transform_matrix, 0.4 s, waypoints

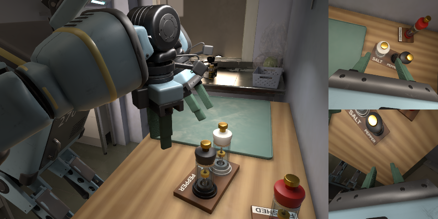R 477 -247 1040, 0 0 -100, 65 -76 0, 39. L 558 -67 1023, 52 -12 -85, -22 -98 0, 70. Base. Camera 579 -619 1272, -22 89 -41, 98 21 -5
right matrix: 0.759 0.651 0.001 0.477 0.651 -0.759 -0.001 -0.247 0.000 0.001 -1.000 1.040; gripper: 0.039
left matrix: 0.828 -0.217 0.517 0.558 -0.182 -0.976 -0.119 -0.067 0.531 0.004 -0.847 1.023; gripper: 0.070
base: 0.000 0.000 0.000

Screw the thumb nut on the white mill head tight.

right matrix: 0.795 0.607 0.000 0.534 0.607 -0.795 -0.001 -0.174 -0.001 0.000 -1.000 1.029
left matrix: 0.581 -0.543 0.607 0.574 -0.373 -0.840 -0.395 -0.056 0.724 0.003 -0.690 0.979
